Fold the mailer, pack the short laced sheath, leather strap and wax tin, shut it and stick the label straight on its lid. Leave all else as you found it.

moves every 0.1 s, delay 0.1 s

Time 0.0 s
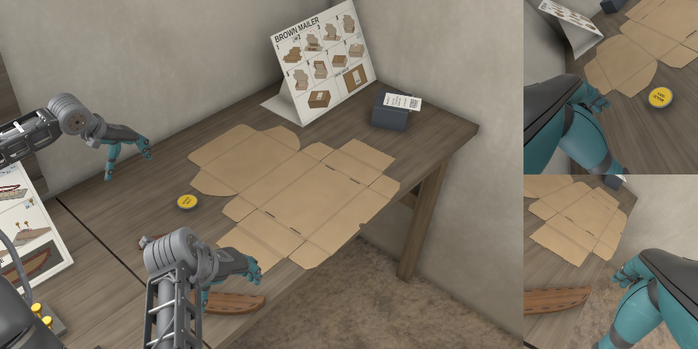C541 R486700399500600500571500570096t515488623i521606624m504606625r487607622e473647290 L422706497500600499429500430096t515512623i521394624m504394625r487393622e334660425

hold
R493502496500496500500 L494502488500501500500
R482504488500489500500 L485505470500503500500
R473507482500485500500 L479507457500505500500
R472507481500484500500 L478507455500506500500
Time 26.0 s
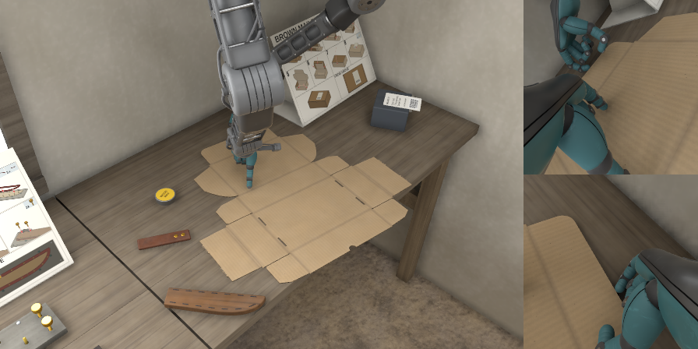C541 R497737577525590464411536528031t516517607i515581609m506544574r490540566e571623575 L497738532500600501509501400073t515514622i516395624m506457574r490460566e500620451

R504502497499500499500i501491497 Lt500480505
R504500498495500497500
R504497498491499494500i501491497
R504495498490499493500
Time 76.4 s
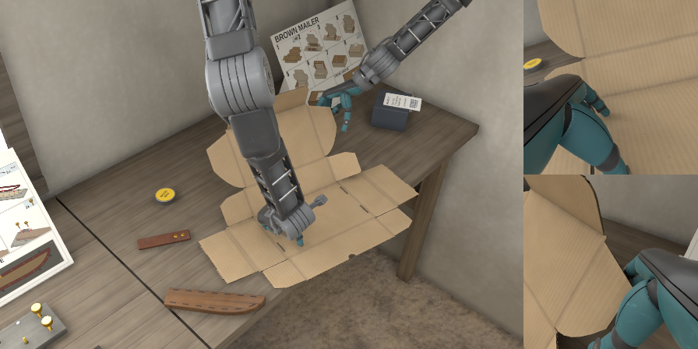C541 R554711552481588456413506549049t515503625i515590625m506543574r490540566e644602575 L519734471528593524565500424061t513508623i515408626m506457574r490460566e494606430

L455497481500512500500t501504500i501488497
L455499479500513500500i500492498
Rm500500501 L455500479500513500500t500501500i500496499
L457503480500513500500
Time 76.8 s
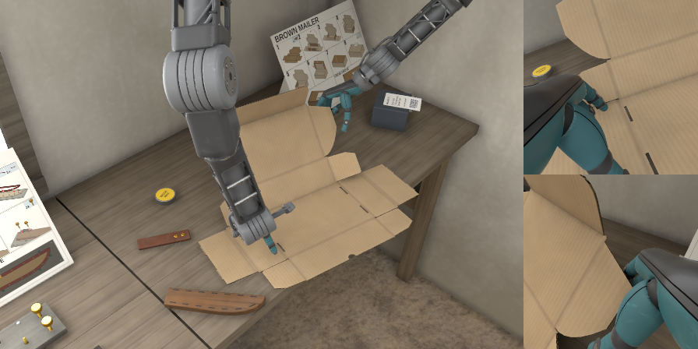C541 R554711552481588456413506549049t515503625i515590625m506543574r490540566e644602575 L502732463532593519551500414071t515512623i515396624m506457574r490460566e477602425

L464509483500511500500
R498499499 L474514488500507500500
R495495496499499498500 L488514495500504500500
R494492493499497497500m501501500 L497512499
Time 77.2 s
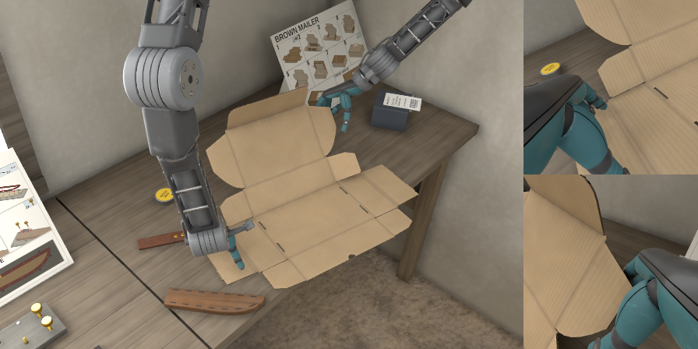C541 R554711552481588455413506549049t515503625i515590625m506543575r490540566e644602576 L487735455534593514537500407072t515512623i515394624m506457574r490460566e464604428

R494491493500497496500e485494530 L500511501
R497489489499497495500 L501510499
R502483483499497492500
R509478477499496490500 L504509499500499500500t496497501
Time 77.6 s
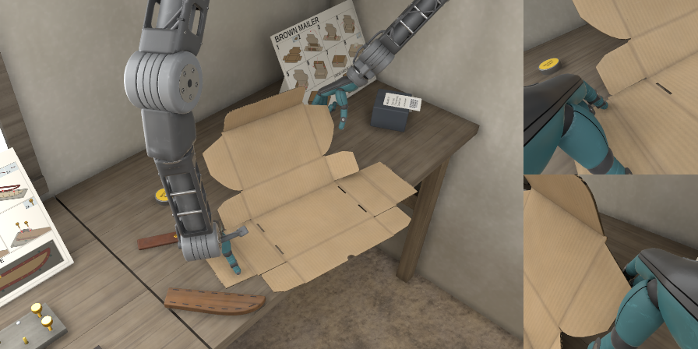C541 R551707548488588454412511545050t515503625i515590625m507544575r490540566e638599587 L485738455535593513535500406074t518514623i517394624m506457574r490460566e464607431

R512476473498496489500 L504509500t495497501i497501500
R513477472498496490500m500499500 Lt494497501
R515482470501497492500m499499500e498498504 Li496501500
R518487469503498495500e503503495 Lt493497501
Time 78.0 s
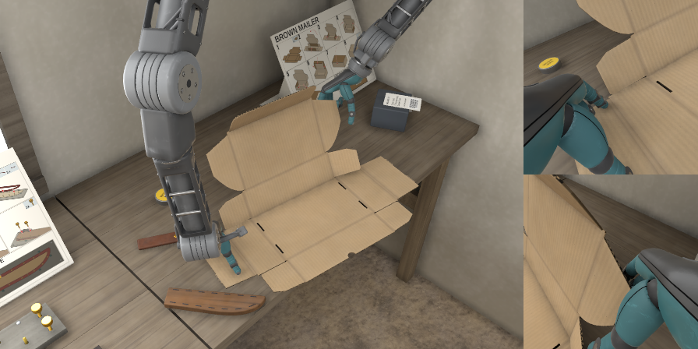C541 R556697538503588452412525540049t515503625i515590625m507544574r490540566e635595595 L485738455535593513535500406074t518514623i517393624m506457574r490460566e464607431

R519489467503498496500e507505489 Lt493496501i496502500
R520491468505499498500e509507484 Lt493496501i496502500
R520498468508500502500m500500499e511510478 Lt492496500i495503500
R522504467510500506500e512512472 Lt492496501
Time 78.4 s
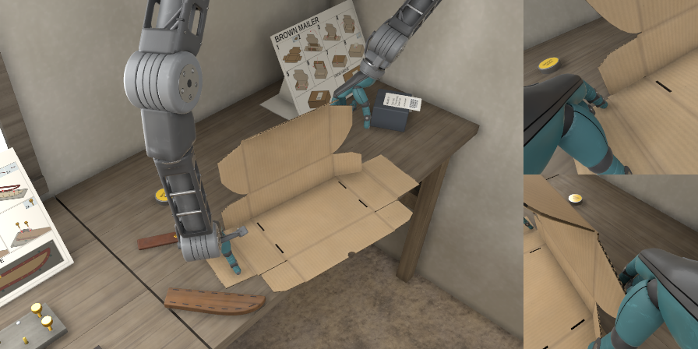C541 R563692524509590457413528540049t515503625i515590625m506543575r490540566e637597591 L485738455535593513535500407074t517513623i517393623m506457574r490460566e464607431

R522506467511500508500e511513470 Lt492495501
R522508467512500508500e507515470 Li496504501
R521513468512500509500e502518469 Lt492494501
R521516470512500510500e497520469
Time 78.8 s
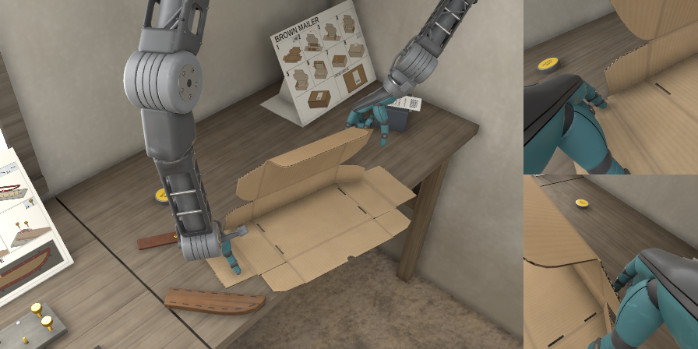C541 R572695510500596472411512543049t515503625i515590625m506544574r490540566e641602579 L485738455535593513535499406074t516514623i515393623m506457574r490460566e464607431

R520518471512500509500 Li496505501
R519520471510499506500 Lt492494501
R518522472508498501500m501500501
R516522476506498497500 Lt492493501i496506501
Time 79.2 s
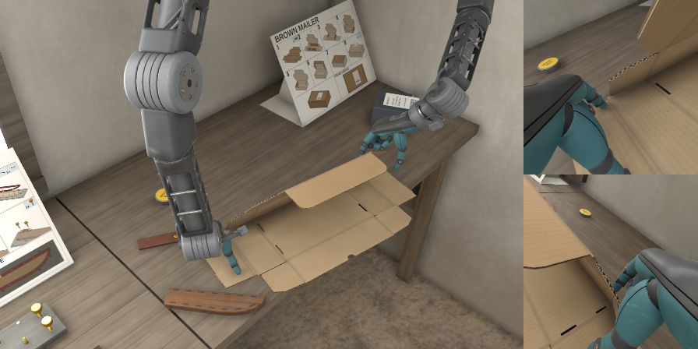C541 R579703498487599489410493543050t515503625i515591625m506544574r490540566e639611565 L485738455535593513536499407074t516514623i515393623m506457574r490460566e464607431

R513520482504498497500m500500501
R511519486502499498500
R509518488501499498500 Lt492492502i497508502
R509518489i501498501 Li497510503
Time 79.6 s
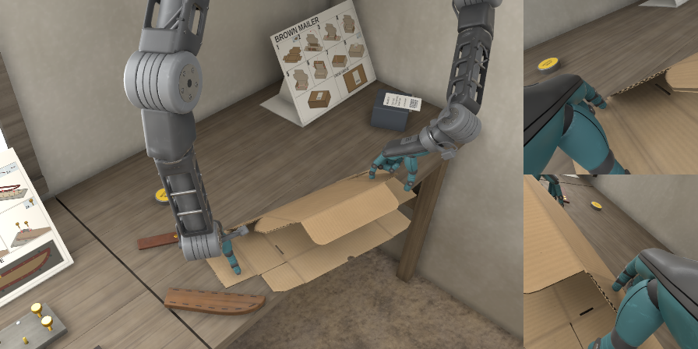C541 R585712489490599495409493541050t515503625i514592625m506543575r490540566e635616555 L486738455535593513536499407074t515514622i515393623m506457574r490460566e464607431

R509518490500500498500i502496501 Lt492491502i497511503
R508516490e490507488 Li497513503
R505510494500500498500i503493501 Li497513503
Ri502492501 Lt491490502i497514503
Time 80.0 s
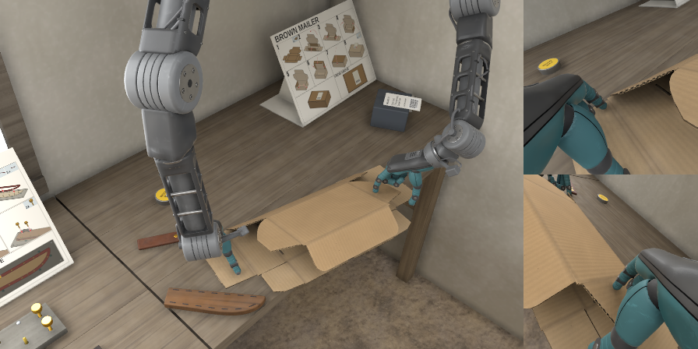C541 R588719485491600496409494541051t515503625i514595625m506543575r490540566e632619548 L485738455535593513536500407074t515514622i515394623m506457574r490460566e464607431

Lt491489502i497515503
Ri501493501
Ri501493501 Lt491488502
Lt491487503
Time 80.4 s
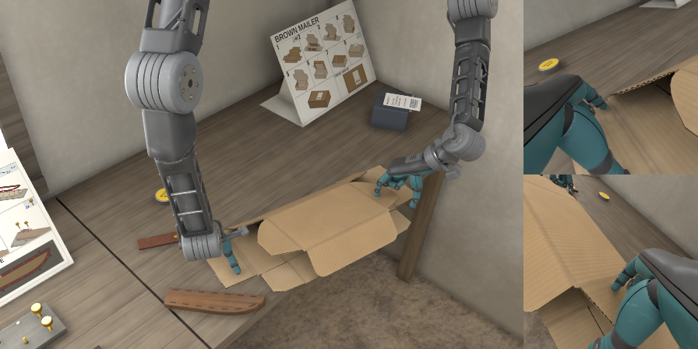C541 R588720484492600496409494541050t515503625i516592625m506543575r490540566e631620548 L485738455535593514536500407075t515515622i515394623m506457574r490460566e464607431

Ri500494500
Ri500495500 Lt492486503
R501498502i500496500 Lt492485503
R497489508499499500500i500498500 Li498515503
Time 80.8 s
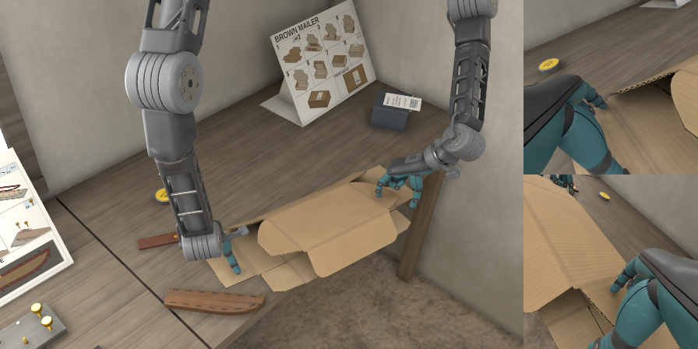C541 R588720484492600496409494541048t515503625i516588626m506543575r490540566e631620548 L485738455535593514536500407074t515515622i515394623m506457574r490460566e464607431

R494479515499500502500
R492474520499500503500i499500500 Lt491484503
R491474520498500502500i499501500
R489476522496501500500i499502500 Lt491483503
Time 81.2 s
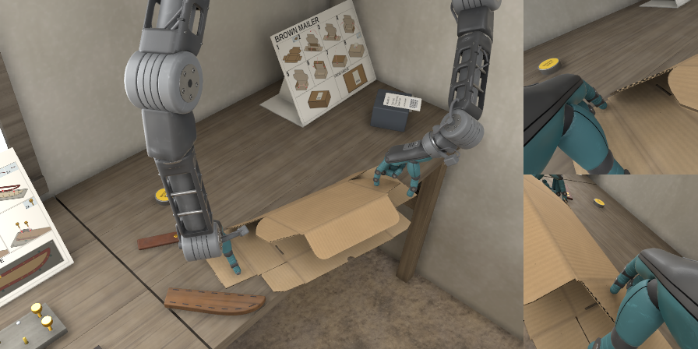C541 R586712489490599495409493541047t515503625i516587626m506543575r490540566e635616555 L485738455535593513536500407074t515514622i515394623m506457574r490460566e464607431

R487478524494502499500i500502500e509485529
R487479526493502499500i500502500
R487480526492502498500i500502500 Lt491482504i497516504
R486483527491501495500i500502500
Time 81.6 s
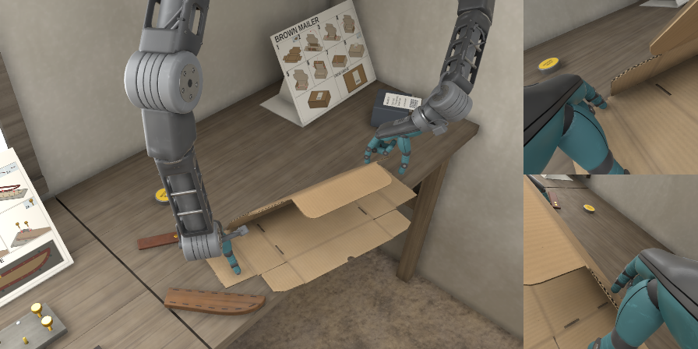C541 R580702499491599487410497543049t515503625i515589626m506543575r490540566e640609567 L485738455535593513536500407074t515514622i515393623m506457574r490460566e464607431

R485486529490500493500
R485487530489500492500e502482528 Lt491482503
R485488530489500492500e498483528
R485491531490500493500e497484526
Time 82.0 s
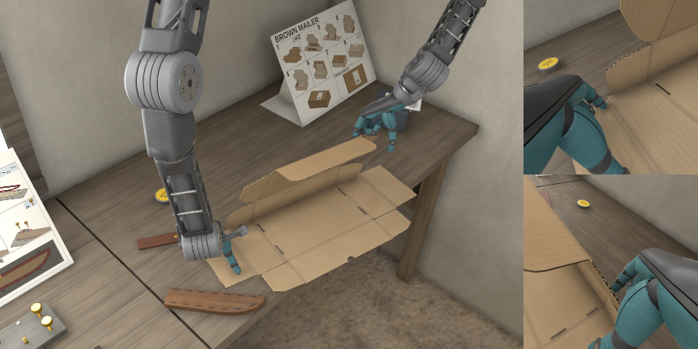C541 R574696510500596472411513543050t515503625i515591626m506543575r490540566e642601578 L486738455535593513536499407074t515513623i515393623m506457574r490460566e464607431

R486494531491500494500
R486496532492501496500
R486498531493501497500
R490502527495501499500 Lt491481503
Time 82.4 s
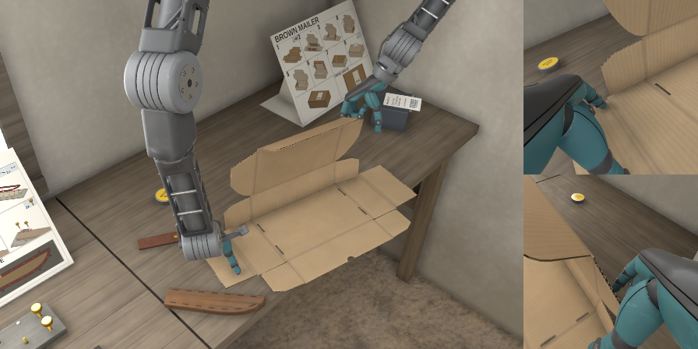C541 R568692523508591459412526540050t515503625i515591626m506543575r490540566e641595588 L486738455535593513536499407074t515513623i515393623m506457574r490460566e464607431

R492505522497501501500 Lt492481503
R495507520498501502500
R493506520498500502500e495496508
R494506520498500502500e494497509
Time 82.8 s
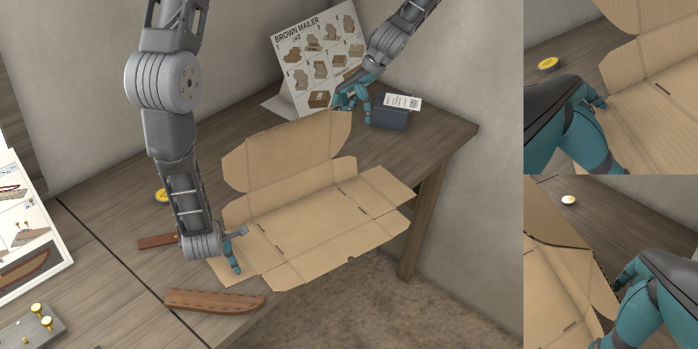C541 R564694533507588453413528540050t515503625i515591626m506543575r490540566e640592593 L486738455535593513536499407074t515513623i515393623m506457574r490460566e464607431

R496506520499501502500e497496506 L501508500
R509506521500501502500 L501497500
R521504522 L501485500
R527503522500500502500 L501476501t496490501i500508501
